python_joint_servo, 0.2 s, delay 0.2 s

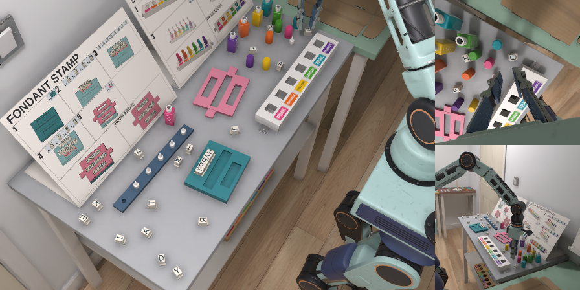R joints 29 52 -17 81 18 50 -4, 482 -369 79, 0 1 -100, -74 -68 -1, 26. Torso joints 411. Base. Camera 75 722 1156, 30 -45 -84, -83 -55 0
arm.servo_j([0.506, 0.908, -0.289, 1.413, 0.309, 0.869, -0.062])
arm.gripper.move(0.026)
torso.move(0.411)
base.move(0.000, 0.000, 0.000)

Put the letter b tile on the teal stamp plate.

arm.servo_j([0.545, 0.986, -0.314, 1.303, 0.345, 0.907, 0.034])
